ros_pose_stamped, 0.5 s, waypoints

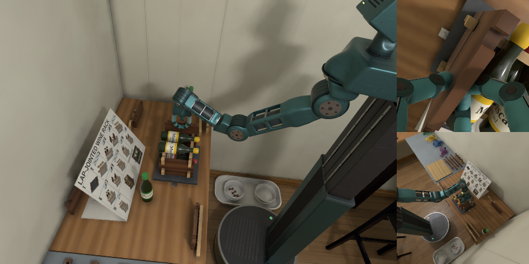R 600 -85 200, 0 -1 -100, -22 97 -1, 6, tips 0 -21 152, 6 3 148, -6 3 150. Base. Camera 359 739 1026, 13 -70 -71, -96 -28 10
pose: {position: {x: 0.6004, y: -0.0847, z: 0.1998}, orientation: {x: -0.113, y: 0.994, z: -0.004, w: 0.001}}
gripper: {position: 0.0060}
thumb: {thumb_x: 0.0000, thumb_y: -0.0206, thumb_z: 0.1518}
index: {index_x: 0.0060, index_y: 0.0035, index_z: 0.1484}
middle: {middle_x: -0.0055, middle_y: 0.0032, middle_z: 0.1497}
base: {forward: 0.0000, left: 0.0000, turn_left: 0.000}

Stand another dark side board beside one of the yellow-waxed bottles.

pose: {position: {x: 0.6004, y: -0.0846, z: 0.1949}, orientation: {x: -0.113, y: 0.994, z: -0.004, w: 0.001}}
gripper: {position: 0.0183}
thumb: {thumb_x: 0.0000, thumb_y: 0.0139, thumb_z: 0.1284}
index: {index_x: -0.0070, index_y: -0.0155, index_z: 0.1349}
middle: {middle_x: 0.0120, middle_y: -0.0173, middle_z: 0.1316}
